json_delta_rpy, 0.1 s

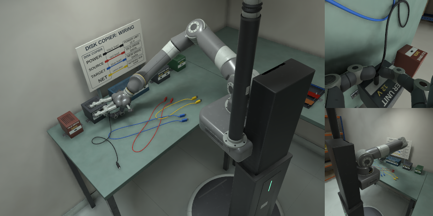R 619 443 41, 18 74 -65, -13 67 73, 5, tips 0 -18 158, 30 119 162, 0 10 161, -30 124 157. Base. Camera -544 704 1082, 66 -35 -67, -53 -84 -9

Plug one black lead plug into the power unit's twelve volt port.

{"arm": {"grip": 0.00, "middle": {"middle_x": 0.0, "middle_y": -1.4, "middle_z": 0.2}}}
